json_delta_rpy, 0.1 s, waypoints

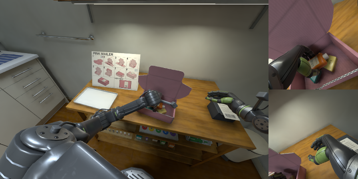R 623 -142 983, 21 88 -43, 97 -24 0, 26, tips 15 26 125, 21 67 125, 4 67 125, -13 68 122, -28 70 109. L 530 117 859, 14 3 -99, -98 -10 -14, 47, tips 15 -13 124, 21 -74 126, 4 -75 126, -13 -74 122, -28 -70 109. Base. Head 30 43. Camera 95 41 1372, 63 37 -68, 50 -86 0

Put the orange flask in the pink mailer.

{"right": {"position": {"x": -0.1, "y": 0.1, "z": 0.1}, "rotation": {"roll": -0.2, "pitch": -0.3, "yaw": 0.3}, "thumb": {"thumb_x": 0.2, "thumb_y": -0.2, "thumb_z": -0.7}, "index": {"index_x": 0.0, "index_y": 0.3, "index_z": 0.0}, "middle": {"middle_x": 0.0, "middle_y": 0.4, "middle_z": 0.0}, "ring": {"ring_x": 0.0, "ring_y": -0.1, "ring_z": 0.0}, "little": {"little_x": 0.0, "little_y": -0.2, "little_z": 0.0}}, "left": {"position": {"x": 0.0, "y": 0.0, "z": -10.0}, "grip": 0.34, "thumb": {"thumb_x": 0.0, "thumb_y": -1.4, "thumb_z": 0.0}, "index": {"index_x": 0.0, "index_y": 0.5, "index_z": 0.0}, "middle": {"middle_x": 0.1, "middle_y": 0.0, "middle_z": 0.0}, "little": {"little_x": 0.0, "little_y": 0.2, "little_z": 0.0}}, "base": {"forward": 0.1, "left": 0.4, "turn_left": 0.1}, "head": {"pan": -0.1, "tilt": 0.0}}
